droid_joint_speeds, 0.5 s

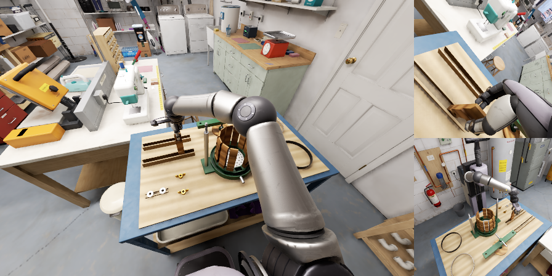R joints 116 9 45 68 -66 -51 49, 612 -14 1021, -24 0 -97, 97 0 -24, 28, tips 10 7 105, 18 48 105, 3 48 105, -8 34 56. Torso joints 828. Base. Head -16 47. Camera 128 -23 1500, 65 -18 -73, -27 -96 0

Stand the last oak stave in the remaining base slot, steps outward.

[0.00, 0.00, 0.00, 0.00, 0.00, 0.00, 0.00, 1.00, 0.004, 0.033, 0.000, 0.000, -0.021, -0.009, 0.000, -0.020, -0.010, 0.000, 0.000, 0.000, 0.000, 0.000, 0.000, 0.000, 0.00, 0.00]
